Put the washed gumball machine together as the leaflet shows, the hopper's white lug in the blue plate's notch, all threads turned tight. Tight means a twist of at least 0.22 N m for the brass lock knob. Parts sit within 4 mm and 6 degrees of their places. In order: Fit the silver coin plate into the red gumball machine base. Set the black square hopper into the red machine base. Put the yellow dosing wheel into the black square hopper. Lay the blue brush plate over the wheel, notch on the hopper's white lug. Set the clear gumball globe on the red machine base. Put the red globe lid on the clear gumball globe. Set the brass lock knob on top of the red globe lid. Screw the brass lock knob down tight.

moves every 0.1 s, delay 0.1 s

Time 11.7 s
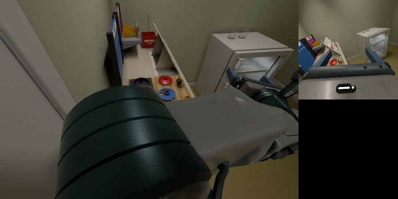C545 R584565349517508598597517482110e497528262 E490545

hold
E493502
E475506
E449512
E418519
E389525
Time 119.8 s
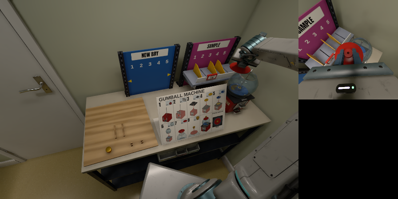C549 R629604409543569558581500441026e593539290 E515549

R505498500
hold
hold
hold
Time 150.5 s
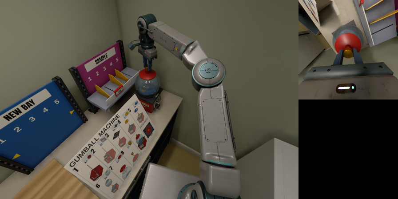C549 R497614409500600500456500590031e549570340 E515549

R500500500500555500500
R500500500500555500500
R500500500500555501500
R500500500500556501500
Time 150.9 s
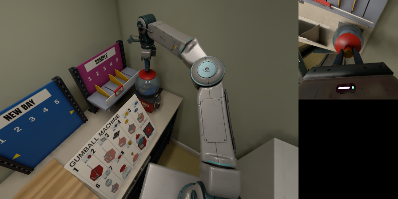C549 R497614409500600499533500594031e548568338 E515549

R501500500500556500500
R501500500500555500500
R501500500500555500500e498497498
R500500500500555500500
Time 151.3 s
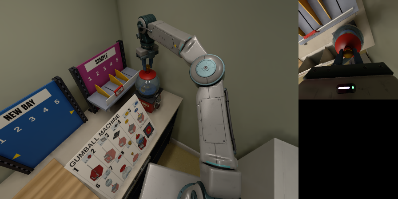C549 R497614409500600500590500543031e547565337 E515549

R500500500500555501500
R500499500500555501500
R500499500500556501500
R501499500500556501500
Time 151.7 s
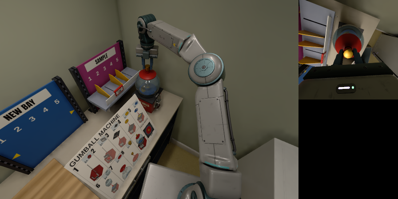C549 R497614409500600500594499467031e545563336 E515549

R501499500500555501500
R501499500500555501500
R501499500500555501500
R501499500500555500500
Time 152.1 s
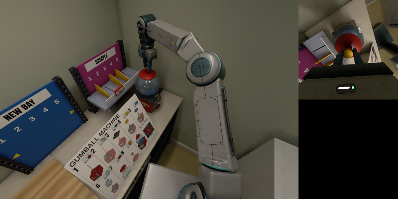C549 R497614409500600499543499410031e543561334 E515549

R501499500500555500500
R501499500500555500500
R501499500500556500500
R501499500500551500500
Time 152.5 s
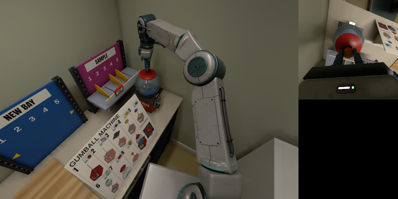C549 R497614409500600499466499406031e541559333 E515549

R501499500500531500500
R501499500500512500500
hold
hold
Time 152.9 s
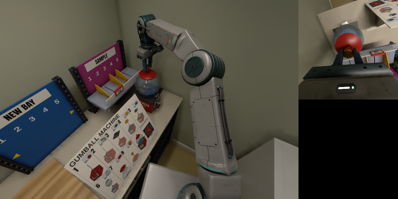C549 R497614409500600500433500425031e540558332 E515549

R501499500500499500510
R501499500500499500507
R500500499500495500500
R500501499500476500500
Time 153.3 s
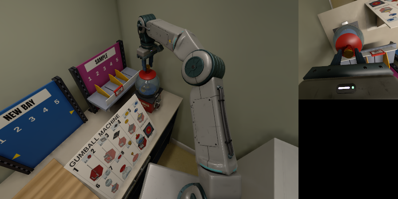C549 R497614409500600500434500425041e540558332 E515549

R500500500500457500500
R500500500500447500500
R500500500500445499500
R500500499500445499500
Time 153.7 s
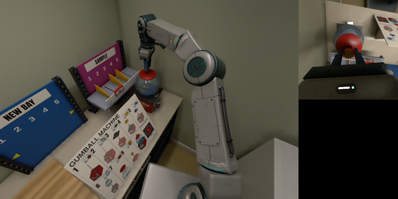C549 R497614409500600500488500401038e542560333 E515549

R500500500500445500500
R500500500500445500500
R500500500500445500500
R500500499501445500500
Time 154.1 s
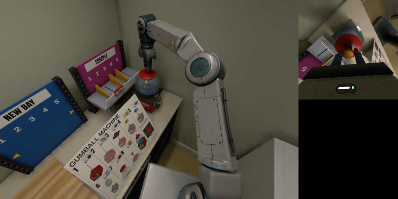C549 R497614409500600499562499422038e544562335 E515549

R500500500501445500500
R500499500500445500500
R500500500500445499500
R500501500500445499500
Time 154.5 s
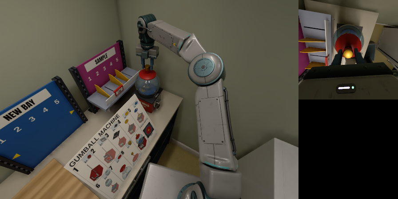C549 R497614409500600499599500489038e546565337 E515549

R501500500500445500500
R500499500500445500500
R500500500500445500500
R500500500500446500500
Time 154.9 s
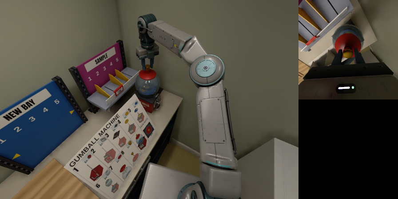C549 R497614409500600500578500562038e547567338 E515549

R501500500500446500500
R501500500500445500500
R500500499500445500500
R500500500501445500500
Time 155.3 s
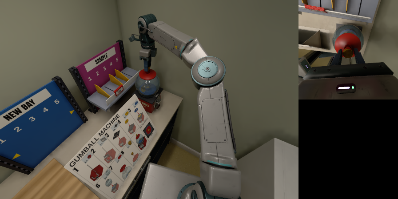C549 R497614409500600499512501599038e549570339 E515549

R500500499501445500500
R500500499500445499500
R500500500500450499500
R499500500500469500500
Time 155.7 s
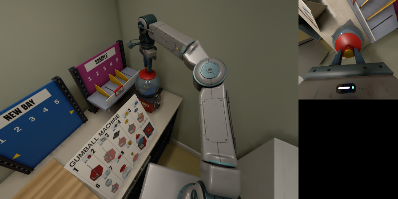C549 R497614409500600500439500579038e550572340 E515549

R500500500500488500500
hold
R500500500500500500463
hold
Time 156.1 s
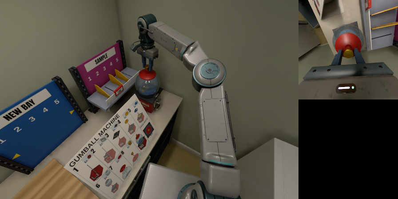C549 R497614409500600500425500566037e550572341 E515549

hold
hold
R501500500500505500500
R501500500500524500500
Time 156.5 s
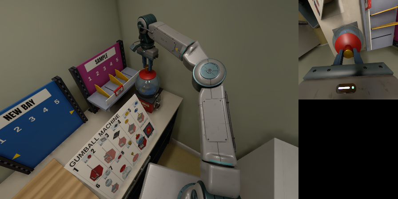C549 R497614409500600500425500566031e550572341 E515549

R501500500500544500500
R501500500500554500500
R501500500500555500500
R500500500500555500500
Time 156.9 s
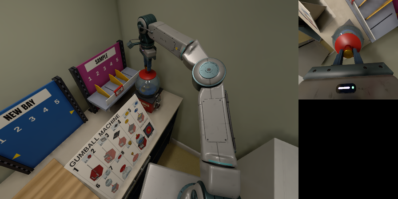C549 R497614409500600500476500597031e549570340 E515549

R500500500500555501500
R500500500500555501500
R501500500500555500500
R501500500499555500500
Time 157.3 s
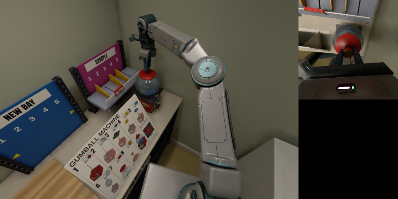C549 R497614409500600500552500586031e548567338 E515549

R501500500499555501500
R501500500500555501500
R501500500500555500500
R501500500500555500500
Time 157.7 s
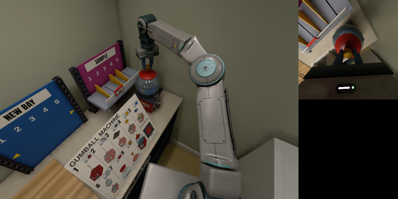C549 R497614409500600500597500524031e546565337 E515549

R501500500500555501500
R501500500500555501500
R501499500500555501500
R501499500500555500500
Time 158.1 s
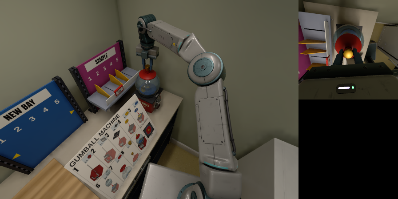C549 R497614409500600500586500448031e544562335 E515549

R501499500500555500500
R501499500500555501500
R501499500500555501500
R501499500500555500500
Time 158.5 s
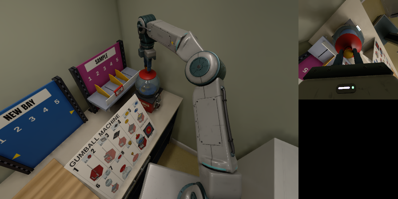C549 R497614409500600500524500403031e542560333 E515549

R501499500500555500500
R501499500500556500500
R501499500500551500500
R501499500500531500500
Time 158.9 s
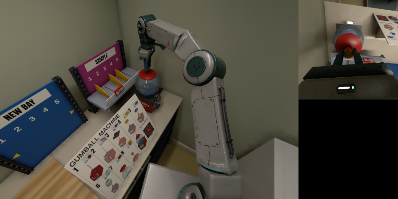C549 R497615409500600500448500414031e540558332 E515549

hold
R501499500500502500500
hold
hold
